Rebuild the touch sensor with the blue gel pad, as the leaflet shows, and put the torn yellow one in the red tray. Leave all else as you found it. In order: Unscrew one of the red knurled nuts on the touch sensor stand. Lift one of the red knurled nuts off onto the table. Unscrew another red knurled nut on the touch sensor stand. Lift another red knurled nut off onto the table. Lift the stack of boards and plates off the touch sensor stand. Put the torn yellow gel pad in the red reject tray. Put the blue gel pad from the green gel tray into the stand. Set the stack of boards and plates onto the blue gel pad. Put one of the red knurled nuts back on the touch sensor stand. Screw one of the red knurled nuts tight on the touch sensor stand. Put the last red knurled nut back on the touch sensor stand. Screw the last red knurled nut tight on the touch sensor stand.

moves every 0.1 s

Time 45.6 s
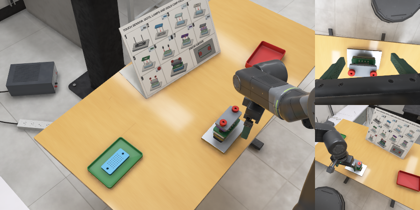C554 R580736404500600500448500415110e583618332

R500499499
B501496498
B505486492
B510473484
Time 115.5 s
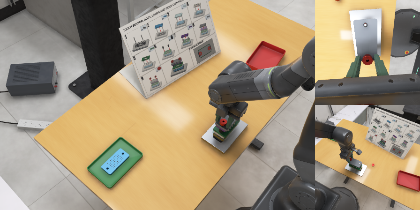C554 R560747413499600500569500428032e587615363

R500500499500558500500
R500500499500558500500
R500500500500558500500
R500500500500558500500
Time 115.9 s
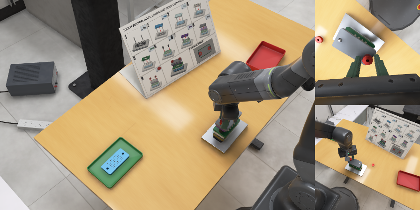C554 R559747413499600500487500401032e587615363

R500500500500558500500
R501499499500558500500
R501499499500558500500
R500500500500558500500
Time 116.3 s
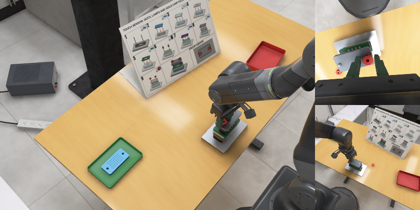C554 R560747413500600500415500448032e587615363

R500500500500558500500
R500500500500558500500
R501500499500558500500
R501500499500558500500
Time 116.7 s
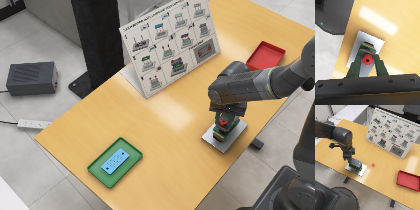C554 R560747413500600500406500534032e587615363

R500499499500558500500
R500499500500558500500
R500500500500558500500
R501500499501559500500
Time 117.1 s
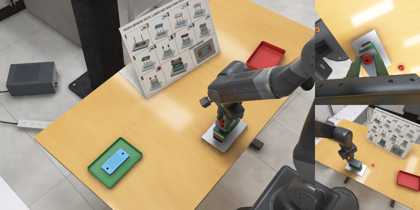C554 R559747413500600500468500595032e587615364

R501500499501559500500
R500500499500554501500
R500500500500533501500
R500499500500511500500
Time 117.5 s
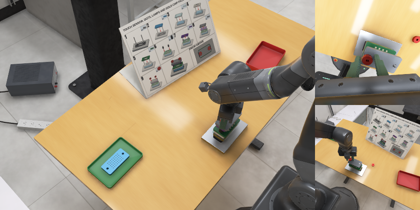C554 R560747413500600500531500595032e587615364

hold
hold
R501500500500499500489
hold
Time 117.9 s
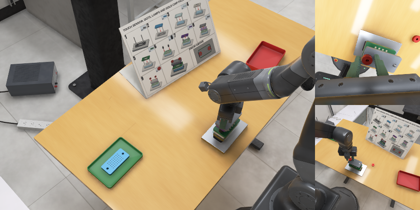C554 R560747413500600500531500595032e587615364

hold
R500500499
R500500500501496500500
R500500500501476500500
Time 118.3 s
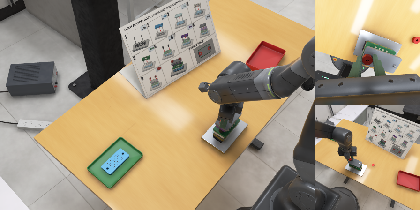C554 R560747413500600500528500596024e587615363

R500500500500453500495
R500500500500443500500
R500499500500442500500
R500499500500442500500
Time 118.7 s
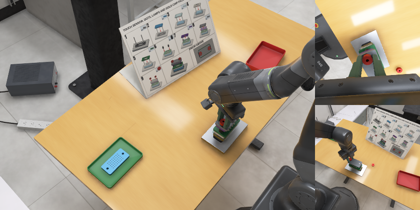C554 R560747413500600500442500581024e587615363

R500499500500442500500
R500499499500442500500
R500499499500442500500
R500499499500442500500
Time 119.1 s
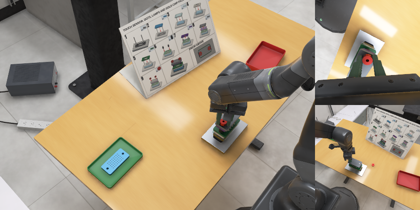C554 R559747413500600500401500516024e587615363

R501499499500442500500
R501499499500442500500
R501499499500442500500
R501499499500442500500
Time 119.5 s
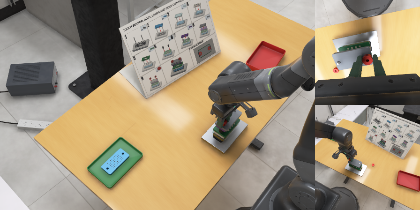C554 R559747413500600500434500425024e587615363

R501499499500442500500
R501499500500442499500
R501499500500442499500
R501499500500442500500
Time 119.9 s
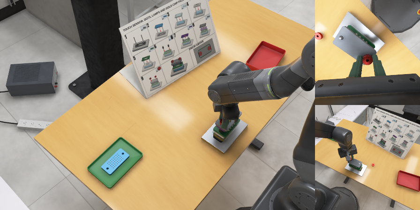C554 R559747413500600500517500401024e587615363

R501499500500442500500
R501500500500442500500
R501500500500442500500
R501499500500442500500
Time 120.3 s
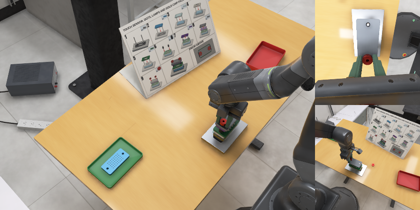C554 R559747413500600500587500451024e587615363

R501499500500442500500
R501499500500442500500
R500499500500446500500
R500498500501466500500
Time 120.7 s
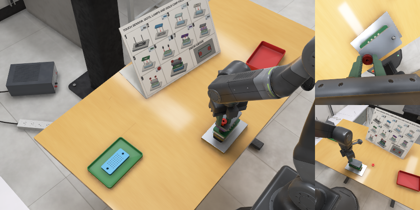C554 R559747413500600500595500531024e587615363

R501497500
hold
R500499500500500500500
R500500499
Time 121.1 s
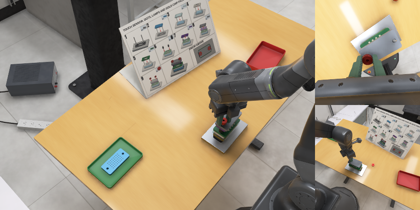C554 R559746413500600501594500535024e588615363

hold
hold
hold
R500495500
R500489500500502500500
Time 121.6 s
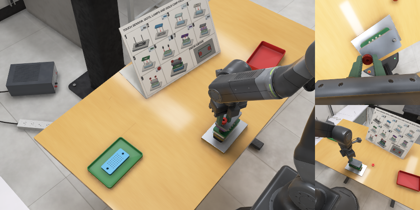C554 R559745413500600500594500535024e588614362

R496483499500512500500
R491480499500525500500
R485486498500538500500
R482495498500548500500
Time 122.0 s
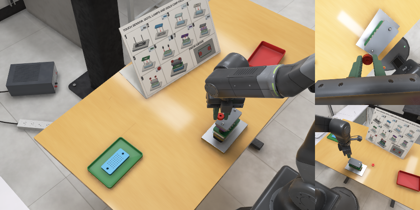C554 R554738412500600500599500489024e591613358

R481499498500551500500
R481500498500552501500
R481500498500552501500
R481500497500552500500
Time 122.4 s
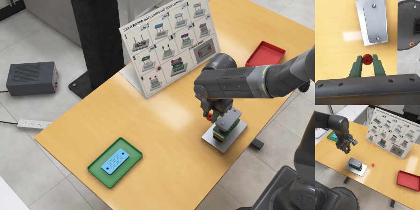C554 R546738412500600500561500421024e587614359

R481500497500552500500
R481502498500552501500
R481508498500552501500
R482516498500552500500
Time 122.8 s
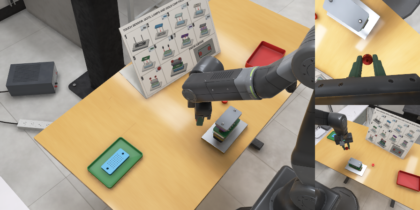C554 R537741411500600500486500401024e581616361

R483528498500547500500
R485539498500540501500
R490544499500528501500
R495544499500516500500
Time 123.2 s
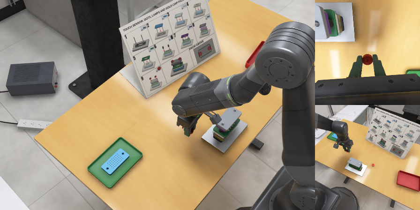C554 R531759410500600500438500421024e567623368

R499541499500508500500
R500535499
R501524500
R501514500
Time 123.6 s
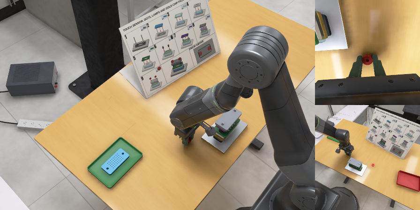C554 R531772410500600500435500424024e556631375

R501507499
hold
hold
R500500500
hold
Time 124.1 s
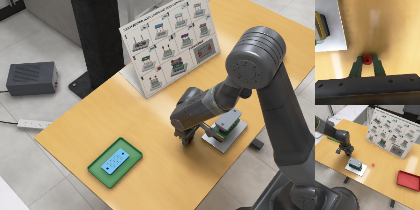C554 R531773410500600500435500424024e555632376

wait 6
R501500500500500500540
R501500499500500500540
R501501499500500500540
R501501499500500500540
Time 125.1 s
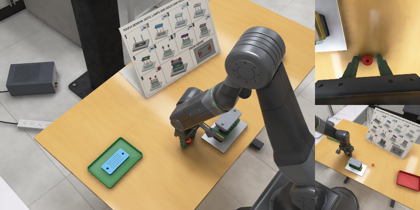C554 R531774410500600500435500424054e555632376

R501500500500500501540
R501499500500500501540
R501499499500500500540
R500499499500500500540
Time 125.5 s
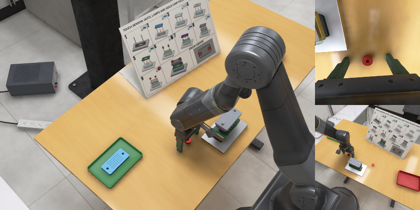C554 R531774410500600500435500424098e555632376

R500499500500500500523
R501499500
hold
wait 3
R501497500
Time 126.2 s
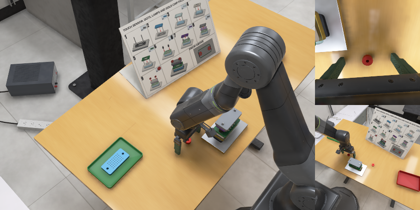C554 R531773410500600500435500424110e555632376

R501488499
R500475499
R501457499
R504444501
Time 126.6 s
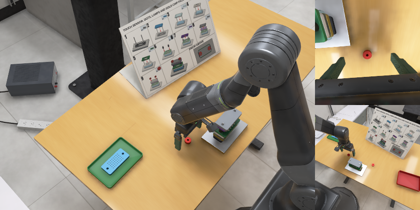C554 R531762410500600500435500424110e563626371

R514441504
R527446507
R543463512
R557481516
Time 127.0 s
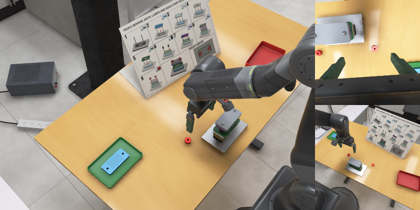C554 R542740413499600500435499424110e583616362

R561495517
R555504515
R535513510
R516516505
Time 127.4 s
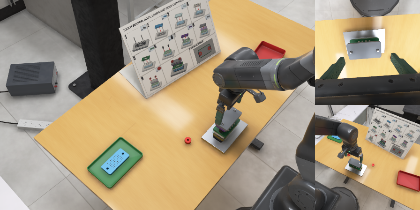C554 R564741419499600500434499424110e591614363

R506511501
hold
hold
R500502499
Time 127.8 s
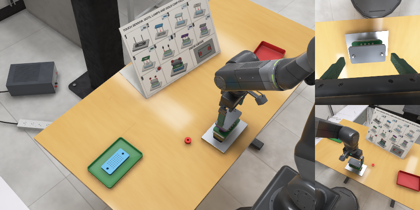C554 R566744420500600500435500424110e590615365

R500509500
R501516500501501500500
R501524499
R500530499500500500500
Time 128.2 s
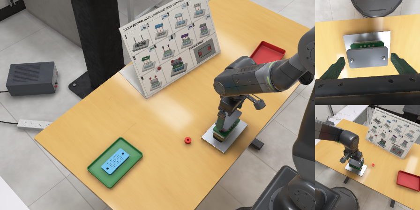C554 R566751420500600500434500425110e586617370

R500532500
R500529500
R501522499
R501515499
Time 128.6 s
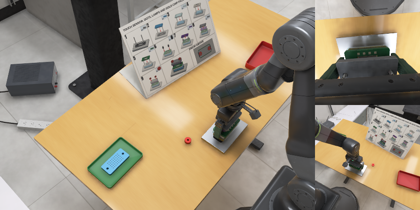C554 R566763420500600500434500425110e578622380

R500507499
R500502499
hold
hold
R501499500500500500482
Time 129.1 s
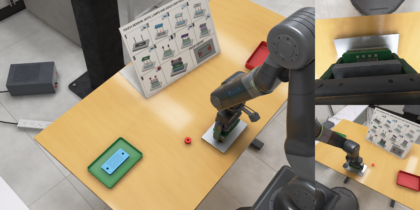C554 R566766420500600500434500425110e577623381

hold
hold
hold
R500499499
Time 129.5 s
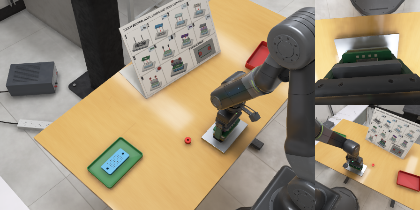C554 R566765420500600500434500425098e577623381

R500494499500500500492
R500487499
R500480499
R500474500
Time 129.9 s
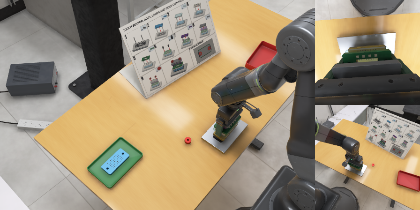C554 R566759420500600500434500425098e580621377

R501471500
R501471499
R500472499
R498473501
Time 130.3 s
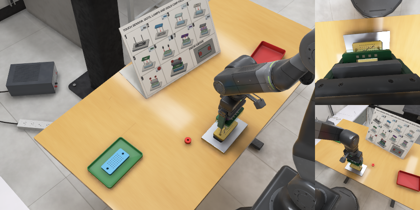C554 R566747420500600500434500425098e588616368

R491474508
R481477516
R471489524
R465503529
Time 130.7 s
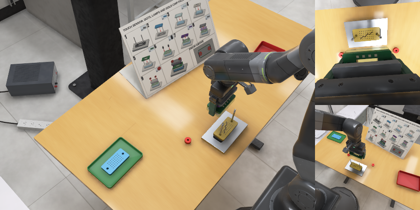C554 R556740428500600500434500425098e587616368

R465516530
R469524526
R476532520
R483538514
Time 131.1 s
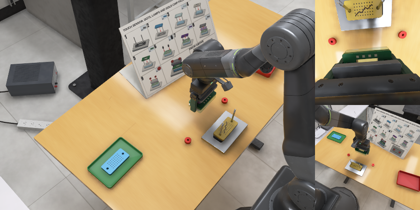C554 R543752439501600500434500425098e574625382

R490540508
R496538504
R499529501
R500518499
